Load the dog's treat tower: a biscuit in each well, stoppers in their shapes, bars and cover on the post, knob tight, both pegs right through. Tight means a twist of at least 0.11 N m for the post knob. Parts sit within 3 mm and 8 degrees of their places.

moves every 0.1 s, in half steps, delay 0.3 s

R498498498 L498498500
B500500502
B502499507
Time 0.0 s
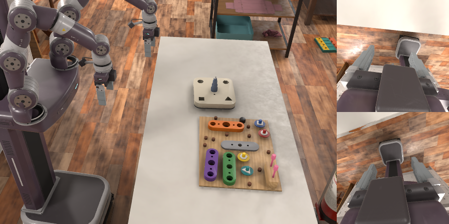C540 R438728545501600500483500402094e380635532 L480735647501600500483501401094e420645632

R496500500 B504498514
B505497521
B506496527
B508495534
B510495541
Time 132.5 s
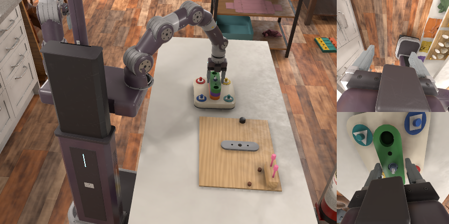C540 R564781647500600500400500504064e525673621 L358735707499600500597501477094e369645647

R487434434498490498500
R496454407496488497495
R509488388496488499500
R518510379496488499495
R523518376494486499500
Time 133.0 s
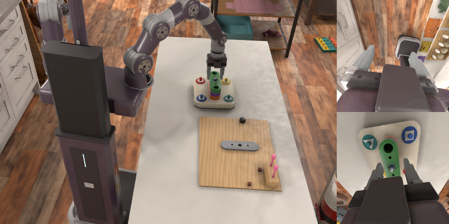C540 R562768634502600500400502498051e519660612 L358735707500600500597501477094e369645647

R521520376494484499495
R520520378494484497500
R521518376494484497495
R518518377494486499500
R519520375494486499496
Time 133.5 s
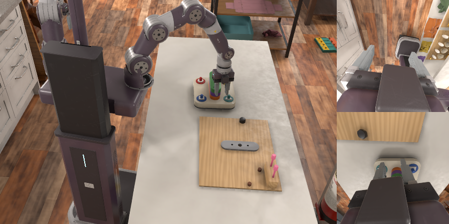C540 R567772605503600497401503486041e523660599 L358735707500600500597501477094e369645647

R523518376492484497500
R521518376492484497495
R521518376492484497500
R520518378494484497500
R520520378494484499500
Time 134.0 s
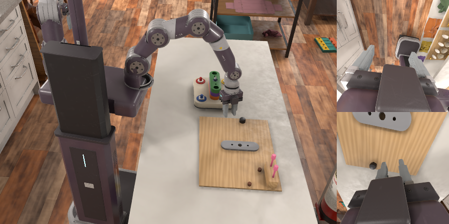C540 R574777572506600493404503471026e529665581 L358735707500600500597501477094e369645647

R520518378492486499500
R520518378492486497500
R520518378494486497500
R520520378494488499500
R518520377494488499500
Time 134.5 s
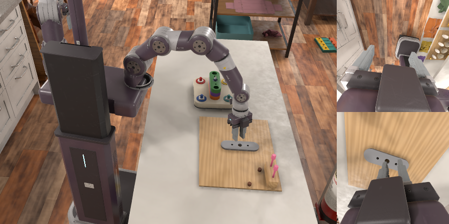C540 R580783538508599490409503458027e532674563 L358735707500600500597501477094e369645647

R520518380494488499500
R516516393494490497500
R511512417
R507506446496498497500
R503502476496498499500
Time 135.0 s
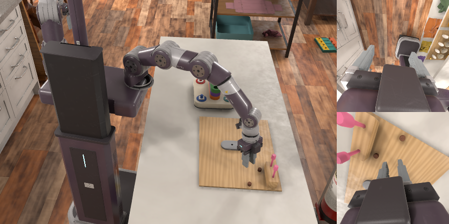C540 R586789503510599487415501447027e533694543 L358735707500600501597501477094e369645647

hold
hold
hold
R498498500
R497502496
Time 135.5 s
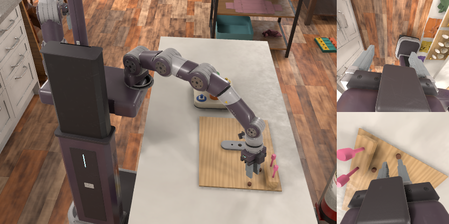C540 R587790496510598485416501446027e533699539 L358735707499600501597501477094e369645647

R493518477
R489534460500502500500
R490540470
R495538489
R498522500
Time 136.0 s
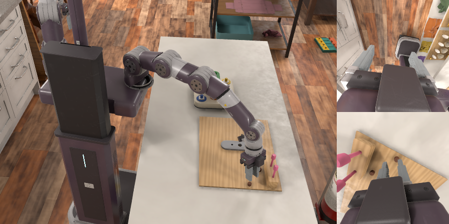C540 R586794491510598486416501446027e532706537 L358735707499600501597501477094e369645647

hold
hold
R498498500498500500486
hold
hold
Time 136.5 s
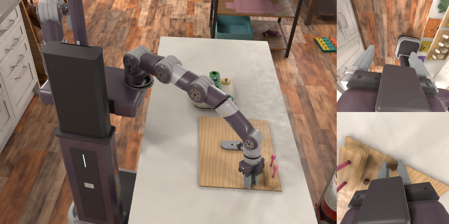C540 R586799490510598485416501446027e532711536 L358735707499600501597501477094e369645647

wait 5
R498498502
hold
hold
R497472510
R495450526
R490454563
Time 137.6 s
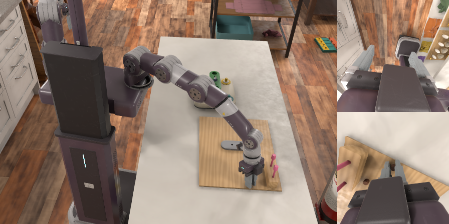C540 R586799490510598485416500446015e532711536 L358735707499600501597501477094e369645647

R483470599
R480476616502498500500
R482478621
R480478620
R480478620
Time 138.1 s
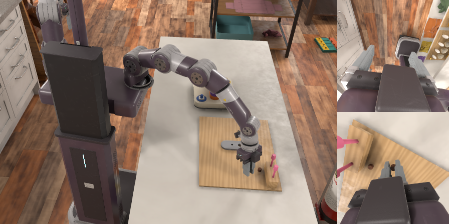C540 R584791503511598484416500446015e532693543 L358735707499600501597501477094e369645647

R480480620e503448565 Le500502500
R480480620502498500500
R480480618
R480480620
R480480620
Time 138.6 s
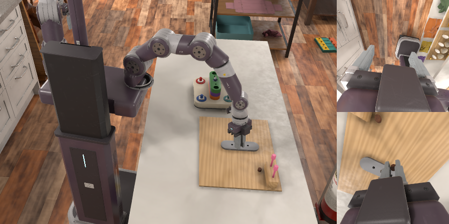C540 R578786539511598485416501445015e532674564 L358735707499600501597501477094e369646647

R480480618502498500500 L498500500
R480480616
R480480618502498502500
R480480620
R480482618502498500500
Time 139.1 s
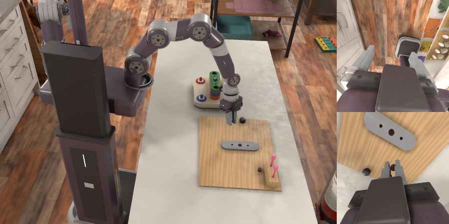C540 R573781572511598485417501444015e529666584 L358735707499600501597501477094e369646647

R480480618
R480480618
R482480617
R483480613
R484484593
